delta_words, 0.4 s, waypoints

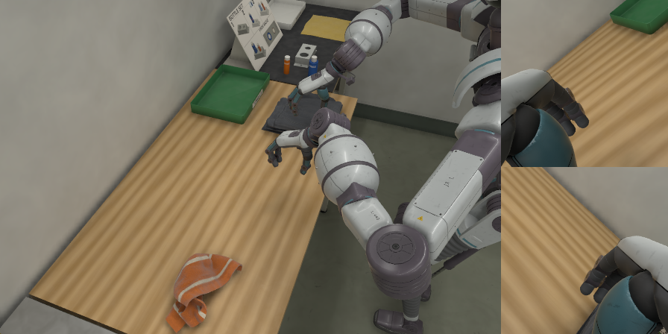R 212 949 1266, -1 100 0, -100 -1 6, 71, tips 21 13 153, 30 104 155, 5 104 155. L 126 949 982, 0 100 1, 86 0 -52, 71, tips 22 -13 153, 30 -104 155, 6 -104 154. Base. Camera 1136, 0 70 71, 100 0 0

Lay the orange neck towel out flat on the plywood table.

R right 0t500500500i500500500m500500500 L right 0t500500501i500500500m500500500 B503571514
